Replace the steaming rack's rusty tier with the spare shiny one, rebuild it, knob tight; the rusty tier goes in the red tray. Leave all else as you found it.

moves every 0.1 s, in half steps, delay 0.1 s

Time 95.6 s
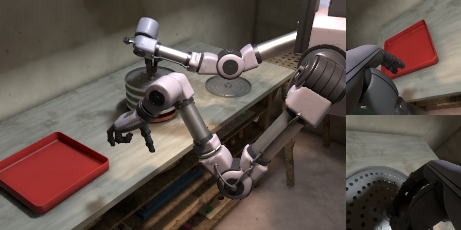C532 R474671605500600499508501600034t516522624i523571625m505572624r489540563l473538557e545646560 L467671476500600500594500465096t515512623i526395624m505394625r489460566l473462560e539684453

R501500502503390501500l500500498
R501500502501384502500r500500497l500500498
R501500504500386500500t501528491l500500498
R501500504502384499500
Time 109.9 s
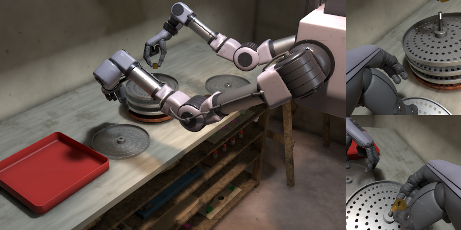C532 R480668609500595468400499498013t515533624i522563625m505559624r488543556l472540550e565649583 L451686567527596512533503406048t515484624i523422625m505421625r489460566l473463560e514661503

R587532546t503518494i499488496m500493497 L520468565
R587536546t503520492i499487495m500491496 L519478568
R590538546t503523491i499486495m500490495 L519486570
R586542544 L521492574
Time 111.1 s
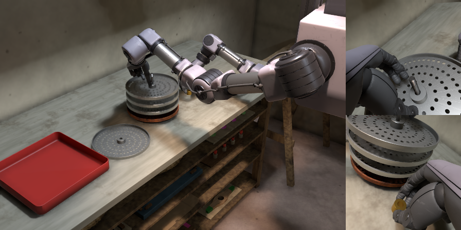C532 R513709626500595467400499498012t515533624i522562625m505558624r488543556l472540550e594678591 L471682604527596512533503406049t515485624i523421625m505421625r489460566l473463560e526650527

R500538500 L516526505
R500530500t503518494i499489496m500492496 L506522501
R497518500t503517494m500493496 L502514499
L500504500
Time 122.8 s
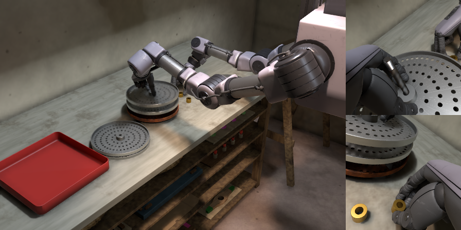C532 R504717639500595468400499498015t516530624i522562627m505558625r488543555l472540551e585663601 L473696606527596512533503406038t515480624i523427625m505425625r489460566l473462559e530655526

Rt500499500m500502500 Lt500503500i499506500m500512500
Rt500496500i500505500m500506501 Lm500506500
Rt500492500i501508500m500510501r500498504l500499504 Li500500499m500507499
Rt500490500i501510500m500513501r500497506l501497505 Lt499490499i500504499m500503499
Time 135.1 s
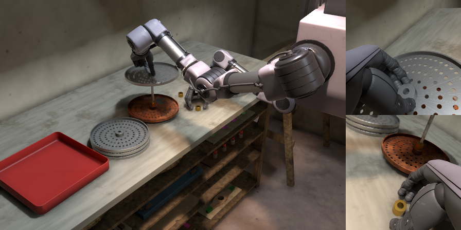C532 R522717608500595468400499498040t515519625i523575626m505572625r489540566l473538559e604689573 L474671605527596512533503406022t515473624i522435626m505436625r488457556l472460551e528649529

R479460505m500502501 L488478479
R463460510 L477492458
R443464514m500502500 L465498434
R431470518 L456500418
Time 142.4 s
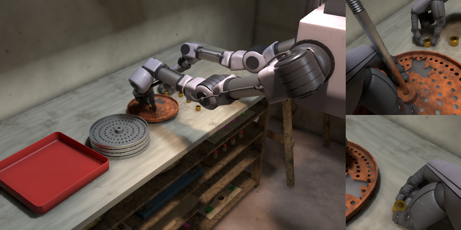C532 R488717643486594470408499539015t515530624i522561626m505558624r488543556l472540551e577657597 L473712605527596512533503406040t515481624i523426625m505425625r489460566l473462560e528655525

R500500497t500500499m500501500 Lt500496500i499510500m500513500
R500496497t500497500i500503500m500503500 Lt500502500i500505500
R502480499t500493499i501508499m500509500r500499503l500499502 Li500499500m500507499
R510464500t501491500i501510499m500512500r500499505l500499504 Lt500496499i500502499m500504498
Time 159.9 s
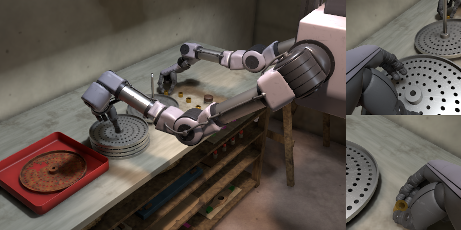C532 R488717643487595470408499539013t515532624i522561625m505560625r489540562l473538556e576657597 L443699548527596512532503405068t515495624i524411625m505412625r489460566l473462559e510665489

R499454498t502517494i499488496m500491496r500500497l500500498
R493432487500496500500t502516495l500501498
R487416475500492500500r500501497l500501498
R482414458500486500500t503518494l500501498
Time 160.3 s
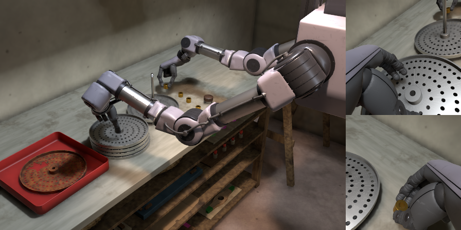C532 R487706641487595470407499537014t515532624i522561625m505560625r489540558l473538554e577659595 L443699548527596512532503405068t515495624i524411625m505412625r489460566l473462559e510665489

R477416445498482501500t503522492i499487495m500490495l500501498
R477418440500482500500t504524491i499486495m500489495r500501499
R477418440499480498500t504525490i499485494m500488494r500502499l500501499
R476418443499480498500
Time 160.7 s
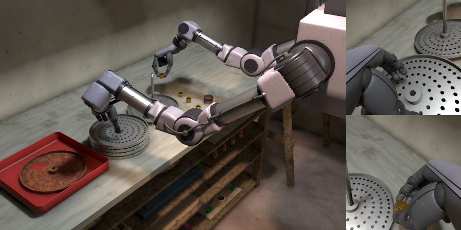C532 R483687629491595469403499525013t515532624i522560625m505560625r488542556l472539551e573658590 L443699548527596512532503405068t515495624i524411625m505412625r489460566l473462559e510665489

R475420442500480500500
R473424436498478501500t503522492i499487495m500490495
R474438433497478500500t502518494i499488496m500492496
R473462436499480498500t502517494i499489496
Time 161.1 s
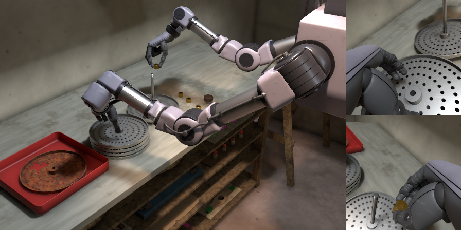C532 R478670615496595468400499509013t515532624i522561625m505560625r488543556l472540551e567651586 L443699548527596512532503405068t515495624i524411625m505412625r489460566l473462559e510665489

R476488443500482500500
R486510463500488500500
R496526488
R500518500
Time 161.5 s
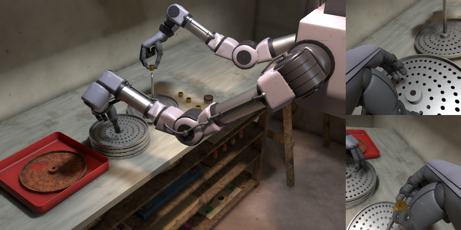C532 R474669605500595468400500499014t515531624i522561625m505560625r488543556l472540551e563646582 L443699548527596512532503405068t515495624i524411625m505412625r489460566l473462559e510665489

R500506500
hold
hold
R500502500 L505512506t500496500i500501500m500502500
R500504497 L509524509t500493500i500505500m500505500
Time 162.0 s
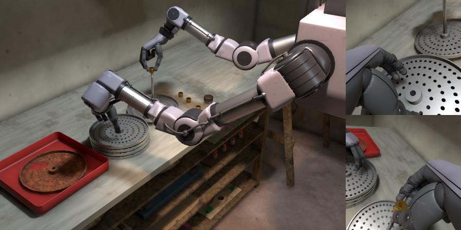C532 R474670605500595467400499499014t515531624i522561625m505560625r488543556l472540551e563647581 L443699548527596512533503405068t515495624i524411625m505412625r489460566l473462559e510665489

R502508499 L509528509t500490500i499508500m500509500
R500510500 L505524504t500489500i499510500m500510500
R498512501 L501516502t500489500i499511500m500511500
R500518500 Lt500490500i499511500m500511500
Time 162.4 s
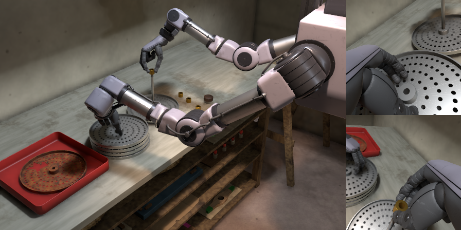C532 R474672605500595467400499499014t515531624i522561625m505560625r488543556l472540551e564648581 L445705549527596512532503405048t515484624i523421626m505421625r489460566l473462559e512666490

R502530499 L502506499t500491500i499511500m500511500
R502546499 Lt500491500i499511500m500511500
R500564500 Lt500501500m500511500
R500580500 Lt500504500i499506500m500505500
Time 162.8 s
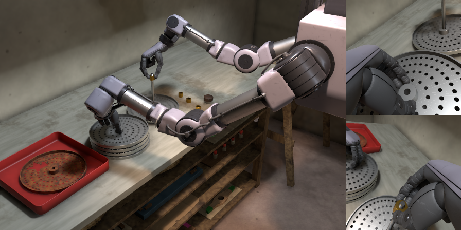C532 R474680605500595467400499499014t515531624i522560625m505559625r488543556l472540551e565650581 L444704550526596513532503405028t515476625i522434626m505432625r489460566l473462559e512666490

R500592500 Li500501500m500506500
R500588500501500502500 Lt500499500i500502500m500503500
R500580500t503521493i499488496 Lt501487498i500506498m500505498r500500499l500500499
R500566500t503524492i499487495m500491496 Lt501476494i499512496m500510496r500500497l500500497
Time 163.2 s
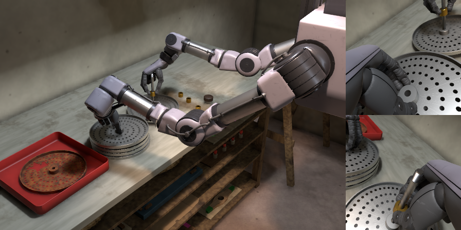C532 R474699605500595467400499498014t515531624i522560625m505559624r488543556l472540551e567653581 L444704550526596513532504405028t515479625i522437626m505435626r489460566l473462559e512666490

R500548500t503526490i499485494m500489495 Lt502470491i499515495m500514494
R500534500t502519494i499489496m500493497 Li499515495r500500497
R500516500t502517494 Lt503472491i499517494m500510496r500500497l500500498
Lt504472491l500500498
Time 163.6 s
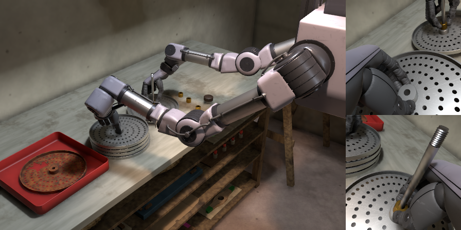C532 R474709605499595467400499499014t515531624i522560625m505559625r488543556l472540551e567653582 L445705550526596512532503405022t514475624i522437626m505439624r489460562l473462556e512666490

Rt503521493i499488496m500492497 Lr500500497l500500498
Rt503524491i499487495m500491496 Lr500499497l500499498
Rt502519494i499490497m500493497 L502502499
Rt501507498i500497499m500498499 L502484499r500499498l500499498
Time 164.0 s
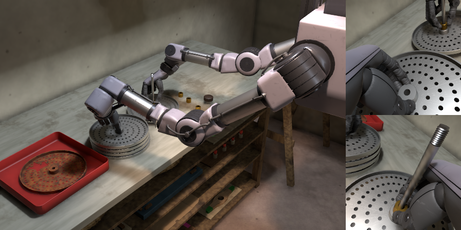C532 R474709605499595468400499499014t515531624i522560625m505559625r488543556l472540551e567653582 L444705550526596512533503405022t514475624i522437626m505439624r488459558l473462554e512666490

R500500500t500499500i500501500m500501500 L502462503
L510442520t504475492i499516494m500509497r500499498l500499498
Rt500499500i500501500m500501500 L518432539t504478494i499515495m500507498
Rt500499500m500501500 L526432550t505475492i499516494m500508496r500499499
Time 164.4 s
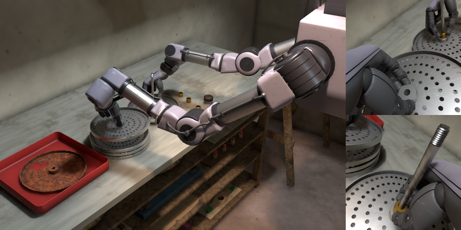C532 R474709605499595468400499499017t515529624i522561625m505560625r488543556l472540551e567653582 L446696552527596512533503405022t514475624i522437626m505439624r488458556l472461552e512666491

R500496500t500497500i500503500m500504500 L530432555t505472491i499518494m500510496l500499499
R501478502t500493500i501508500m500509500r500499503l500499502 L531432557
R500460510t500491500i501511500m500512500r500499505l500499504 L531432557m500509496
R499460540t500490500i501512500m500513501r500499505l500499504 L531434559
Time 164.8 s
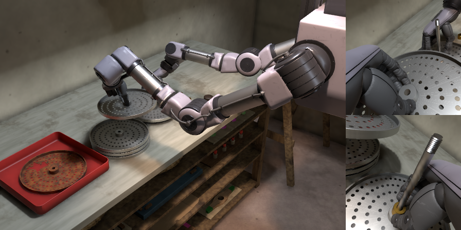C532 R474706605499595468400499499027t515524624i522567625m505566625r488542557l472539552e567654582 L453681564527596512533503406022t515475624i522437626m505439625r488457556l472460551e514663501

R503468569t500489500i501511500m500512501r500499505l500499505 L533436563
R529482563t500489500i501511500m500511500r500499505l500499504 L533446563
R556496536i501508500m500508500r500499504l500499504 L535460561
R581514503t500496500r500499503 L539476563499500498500
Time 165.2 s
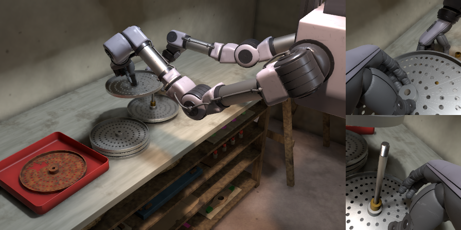C532 R478700617499595468400499499055t515511624i524581625m505581625r489541564l473538558e567648589 L459668578526596512533503405022t515475624i522437626m505439625r488457556l472460551e517657512

R595516488 L544486574
R599514480 L543494580
R600514477 L541498577
R598516476 L537502565
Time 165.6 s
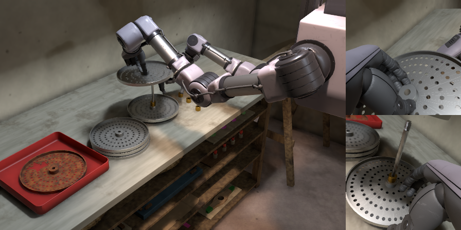C532 R498703615499595468400498499060t515509624i524584625m505584625r489540566l473538559e581670583 L468666594527595512532502405022t515475624i522437626m505439625r488457556l472460551e522651523

R596516475 L531506554
R585518478 L520514535
R572520483 L506522515
R543524488 L500520503
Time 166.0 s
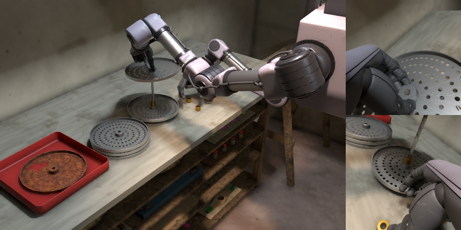C532 R518706611499595468400498499060t515509624i524584625m505584625r489540566l473538559e597684577 L474668605527595512532502405022t515475624i522437626m505439625r488457556l472460551e527648529

R516528495
R503522500
hold
hold
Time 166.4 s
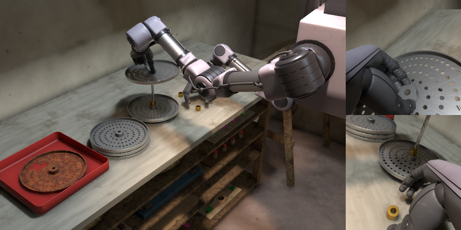C532 R522711610499595468400499499060t515509624i524584625m505584625r489540566l473538559e603688576 L474670605527596512533502405022t515475624i522437626m505439625r488457556l472460551e528649529

hold
R500512493t500504500i500498500m500497500 L497500500
R501524487t500508500i499494500m500494500 L495500504
R501526487t500511500i499491500m500491500 L497502502
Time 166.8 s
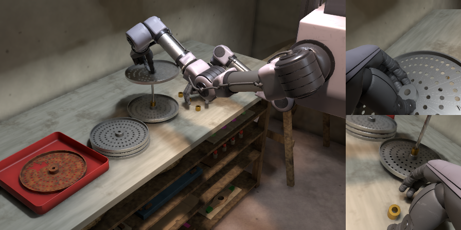C532 R522713609499595468400499499057t515511624i524583625m505583625r489540566l473538559e603688575 L473670605527596512533502405022t515475624i522437626m505439625r488457556l472460551e528649529

R499522496t500512500i499489500m500490500 L498506501
R500516500t500510500i499489500m500489500 L498512501i498519492
R500508500t500509500i499489500m500489500 L500516500
Rt500509500i499489500m500489500 L500526500
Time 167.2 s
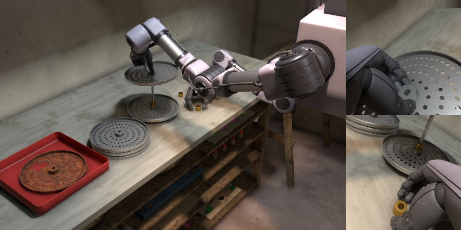C532 R522717608499595468400499499031t515524624i523570626m505571625r489540566l473538559e604689573 L473672605527596512532502405022t515475624i522437626m505439625r488457556l472460551e527649529

Rt500509500i499492500m500489500 L500538500
Rt500509500i499494500m500495500 L500556500
Rt500499500i500498500m500498500 L499570498t505472491m500508497
Rt501508497i499493498m500497498r500500499l500500499 L499580498
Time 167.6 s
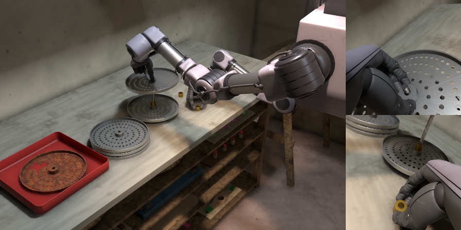C532 R522717608499595468400499499016t515531625i522562626m505561626r489540566l473538559e604689573 L473683605527595512532502405022t515475624i522437626m505440624r488457556l472460551e528651528

Rt502519493i499488496m500491496r500500497l500500497 L500578500
Rt503523491i499487495m500490495 L500568500
R500502500t503518494i499489496m500493497r500500497 L500554500
Rt503519494i499488496m500491497r500500497l500500498 L499542498
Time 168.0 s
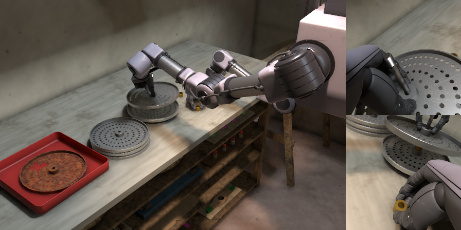C532 R522717608499595468400499499013t514532624i522561626m505560625r489540563l473538557e604689573 L473699605527595512532502405022t516475624i522437626m505440625r488457556l472460551e529654526

Rt503520493i499487495l500500498 L499526498
Rt503523492i499486495m500490496r500500497l500500498 L500514500
Rt504526490i499484494m500489495r500501497l500500498
Rt504527489m500488494l500501498
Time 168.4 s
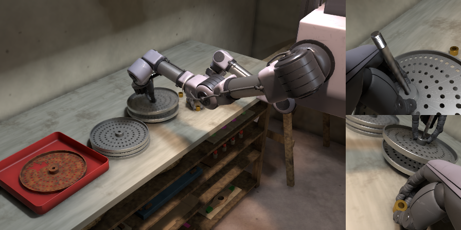C532 R522717608499595468400499499013t514532624i522561625m505559625r489540560l473538555e604689573 L473704605527596512533503405022t516475624i522437626m505440625r488457556l472460551e528655526

Rr500501498l500501498
R500498500r500501498l500501498 Lt502479494i499515495m500505498
R500482500 Lt500493499i500505499m500502500
R497460500t504523491i499485494m500490495r500501498l500501499 Lt500501500i500499500m500499500
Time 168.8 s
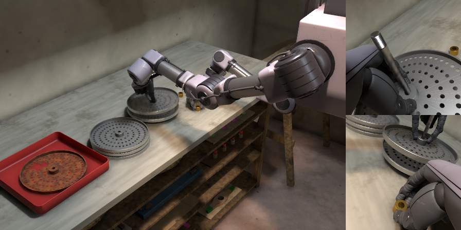C532 R522717608500595468400499499012t514532624i522561626m505559625r488542557l473539552e604689573 L473704605527596512533503405022t516475624i522437626m505440625r488457556l472460551e528655526

R480440500t503518494i499487496m500492497r500501499l500501499 L500498500
R460428499 L500494500t501500500i500499500m500499500
R446422497l500501499 L496476498t501500500i500499500m500499500
R440422499 L488460497t500502500i500497500m500497500
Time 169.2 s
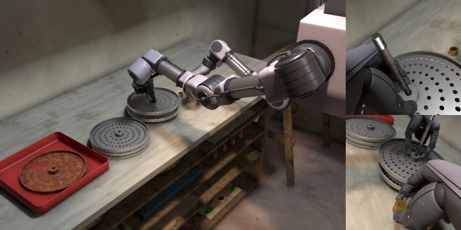C532 R516703608499595468400499499013t514532624i522561626m505559625r488543556l472540551e598686574 L473703605527596512533502405026t516477625i522435626m505438625r488457556l472460551e529655526

R439424497 L456460487t500505500i501493500m500491500r500501503l500501502
R436424497 L427468471t499507499i501490499m500488500r500502506l501502505
R435424495 L421482446t499509499i501489499m500487500r500503507l501502506
R438424496 L436496425t499509500i501489500m500487501r500501506l500502506
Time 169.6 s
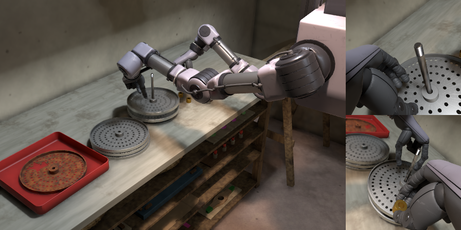C532 R503686607500595468400499499013t514532624i522561626m505559625r488543556l472540550e583675576 L462695600527596512533502405040t516482624i523427625m505428625r488459560l473461554e522649524

R442426498 L456508408t499510500i501489500m500488500r500500504
R439430497 L467514403t500510500i501490500m500489500r500500503l500500503
R429444497 L468516402t500506500
R422458497t503520493i499486495m500492496 L466516399t500502500l500500501
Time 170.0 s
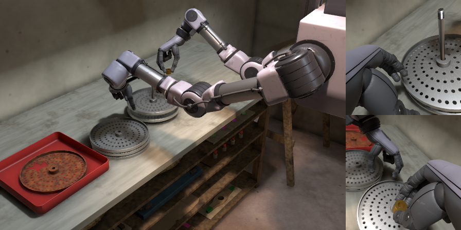C532 R489671606500595468400499499013t514532624i522561626m505559625r488543556l472540550e571661579 L453697580527596512533503405065t515494624i524414625m505414625r489460565l473462559e516655513

R430482496t504523491i499485494m500491495 L468516402
R446500497t504525491i499484494m500490495 L472520407
R470516499t504527489i499483493m500489494 L475520414
R490524500m500489495 L477516428
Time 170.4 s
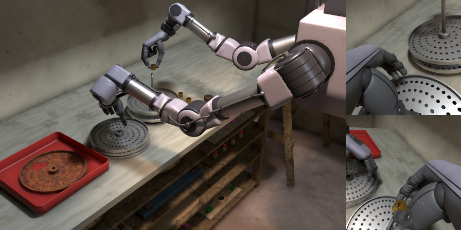C532 R475667605500595467400500498013t515532624i522561626m505559625r488543556l472540550e563647581 L447701559527596512533503405068t515495624i524412625m505412625r489460566l473462560e513663499

R498520501t504523491i499485494m500491495 L483512446
Rt504518494i499488496m500493497 L490508465
L494506485
L498502497
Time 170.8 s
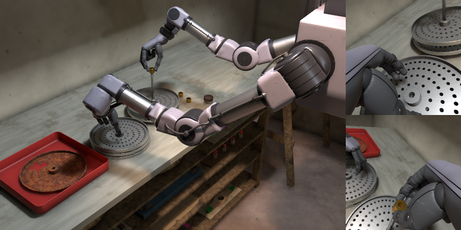C532 R474670605500595468400499499013t515532624i522561626m505559625r488543556l472540550e563647581 L444703548527596512533503405068t515495624i524412625m505412625r489460566l473462560e511665490

Rt502518494i499487495
hold
L501502502t500497500i500502500m500502500
R502502499 L504512505t500493500i499506500m500505500
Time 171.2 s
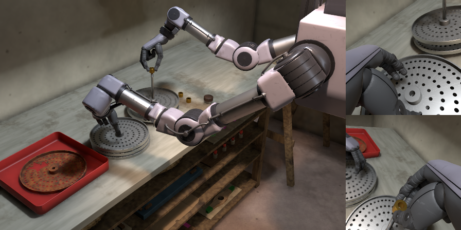C532 R474670605499595468400499499013t515532624i522561626m505559625r488543556l472540550e563648581 L443703548527596512533502405068t515495624i524412625m505412625r489460566l473462560e511665490

R503504500 L507524507t500490500i499509500m500509500
R501508502 L507526507t500489500i499510500m500510500
R500510500 L504524505t500489500i499511500m500511500
R500514500 L501516502t500490500i499511500m500511500
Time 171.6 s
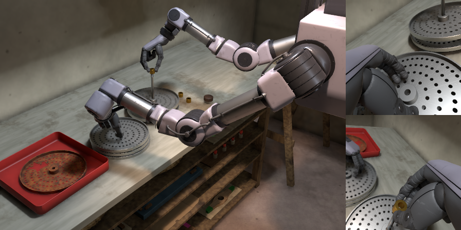C532 R475672605500595468400499499013t515532624i522561626m505559625r488543556l472540550e564648581 L445708549527595512533502405047t515484624i523422625m505422625r489460566l473462560e512666490

R500518500 L500508500t500491500i499511500m500511500
R500532500 Lt500491500i499511500m500512500
R502548499 Lt500497500i500505500m500511500
R502568499 Lt500503500i499505500m500505500
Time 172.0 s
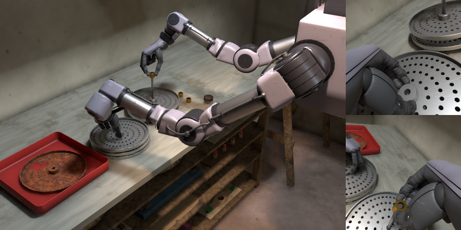C532 R474677605500595468400499498013t515532624i522561626m505559625r488543556l472540550e564650581 L444708550527596512532503405028t515476625i522435626m505432626r489460566l473462560e512666491

R502584499 Li500500499m500507499
R502582499 Lt500492498i500503499m500504498
R502570499t503520493i499487495 Lt501479495i499507498m500507497r500500498l500500498
R502554499t503523492i499485495m500491496 Lt502471491i499513496m500513494r500500497
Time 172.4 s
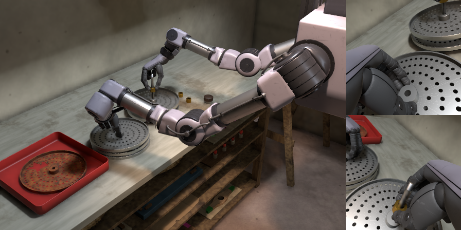C532 R474694605500595468400499498013t515532624i522561626m505559625r488543556l472540550e567654580 L444708550527596512532503405027t515478624i522437625m505435625r489460566l473462560e512666491

R500534500t503520493i499486495m500493497 Lt502470491i499515495m500515494l500500497
R500518500500500500500t504523492i499485495m500491496 Li499517494m500510496r500500497
Rt503520493i499486495m500492496 Lt503473491r500500497l500500498
Rt503520493m500493497 Lt504473491l500500498
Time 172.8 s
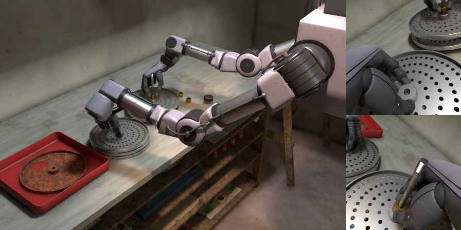C532 R474700605499595467400499498013t515532624i522561626m505559625r488543556l472540550e567654581 L444709549527596512533503405022t514474624i522437625m505438624r489460562l473462556e512666491

Rt503523492i499485494m500491496 Lr500500497l500500498
Rt503518494i499488496m500493497 L503502500
Rt501506498i500496499m500498499 L504484499r500499497l500499498
R503500500t500499500i500501500m500501500 L503460500
